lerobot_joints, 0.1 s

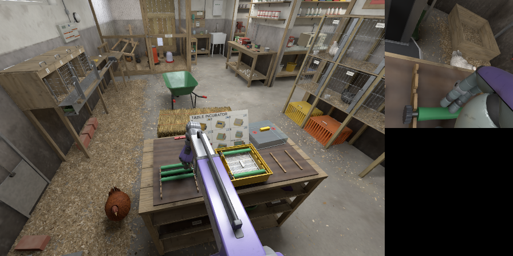R joints 5 88 130 17 -110 -142, 591 -10 969, 13 -11 -99, -75 63 -17, 28, tips 15 26 122, 24 69 123, 7 69 123, -8 31 78, -18 32 70. Torso joints 704. Base. Camera 39 146 1696, 75 -23 -62, -29 -96 0
{"j1.pos": 4.6, "j2.pos": 88.3, "j3.pos": 129.9, "j4.pos": 16.7, "j5.pos": -110.3, "j6.pos": -141.8, "grip.pos": 30, "thumb_x.pos": 15.1, "thumb_y.pos": 26.0, "thumb_z.pos": 122.3, "index_x.pos": 23.8, "index_y.pos": 68.5, "index_z.pos": 122.9, "middle_x.pos": 6.9, "middle_y.pos": 68.8, "middle_z.pos": 123.3, "ring_x.pos": -8.2, "ring_y.pos": 31.4, "ring_z.pos": 78.5, "little_x.pos": -18.3, "little_y.pos": 32.4, "little_z.pos": 70.4, "t1.pos": 703.8, "forward.pos": 0.0, "left.pos": 0.0, "turn_left.pos": 0.0}

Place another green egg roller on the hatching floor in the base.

{"j1.pos": 1.2, "j2.pos": 88.2, "j3.pos": 123.9, "j4.pos": 13.4, "j5.pos": -109.9, "j6.pos": -148.1, "grip.pos": 30, "thumb_x.pos": 15.2, "thumb_y.pos": 25.8, "thumb_z.pos": 122.4, "index_x.pos": 23.8, "index_y.pos": 68.4, "index_z.pos": 122.9, "middle_x.pos": 6.9, "middle_y.pos": 68.8, "middle_z.pos": 123.3, "ring_x.pos": -8.2, "ring_y.pos": 31.3, "ring_z.pos": 78.3, "little_x.pos": -18.0, "little_y.pos": 32.4, "little_z.pos": 71.2, "t1.pos": 703.8, "forward.pos": 0.0, "left.pos": 0.0, "turn_left.pos": 0.0}
